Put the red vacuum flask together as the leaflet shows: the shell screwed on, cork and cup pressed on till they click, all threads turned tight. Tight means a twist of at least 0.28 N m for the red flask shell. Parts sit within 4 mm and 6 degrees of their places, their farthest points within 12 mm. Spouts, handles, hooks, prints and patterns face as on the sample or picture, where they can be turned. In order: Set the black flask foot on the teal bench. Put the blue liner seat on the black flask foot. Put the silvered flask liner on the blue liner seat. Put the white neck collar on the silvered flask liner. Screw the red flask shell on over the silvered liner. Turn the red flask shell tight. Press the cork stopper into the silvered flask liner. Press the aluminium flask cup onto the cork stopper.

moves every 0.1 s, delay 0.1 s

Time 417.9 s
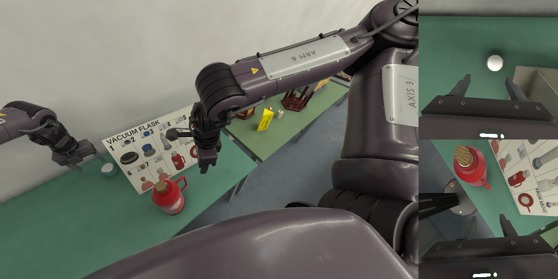C551 R498607309490599497476500597051e577520317 L372643323500600499584500555079e382542256 E482552

R544516521502487495500 L504530509
R543516520502488495500 L503518505
R540515518502489496500 L502508501
R534513516502491497500
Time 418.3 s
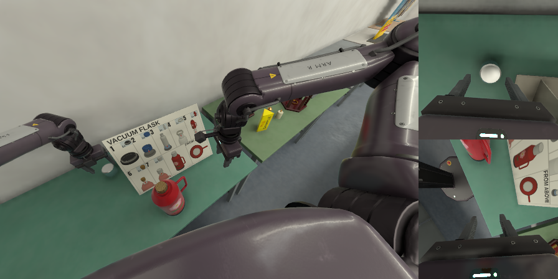C551 R517615318497600498459500591051e589525313 L373653326500600500584500555079e385549260 E482552

R524509511502494497500
R514505506501496498500
R506502502
hold
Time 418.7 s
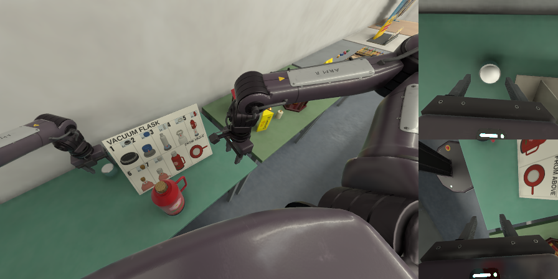C551 R524618322500600500453500588051e594527311 L373653326500600500584500555079e384549260 E482552

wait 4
R500499499
hold
hold
L501504501
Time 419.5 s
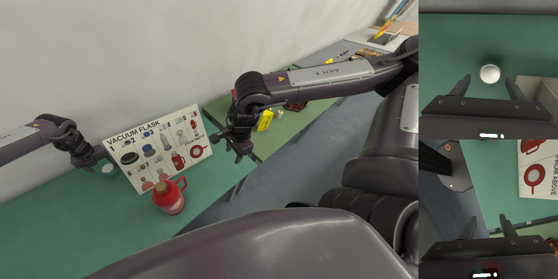C551 R523618322500600500453500588051e593527311 L373653326500600500584500555079e384549260 E482552

L502510503
L502517503
L501521501
L501519500500500500500
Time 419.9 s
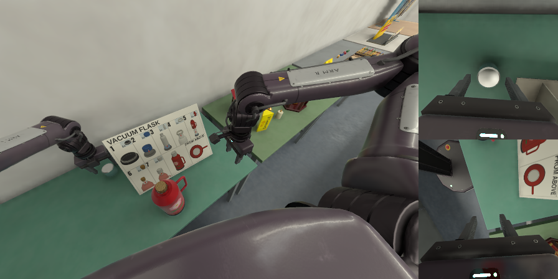C551 R523618322500600500453500588051e593527311 L373659327500600500584500555079e387554263 E482552

L501513499
L501506499
hold
L500499498
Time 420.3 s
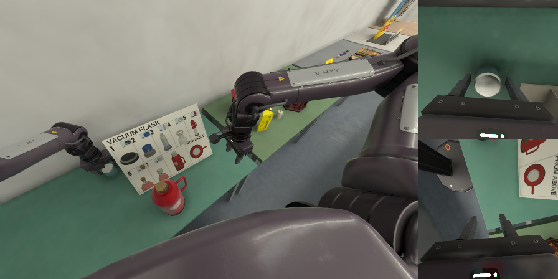C551 R523618322500600500453500588051e593527311 L373664328500600500584500555079e388556264 E482552

hold
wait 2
L501499499500500500484
L501500499500500500460
L501500499500500500460
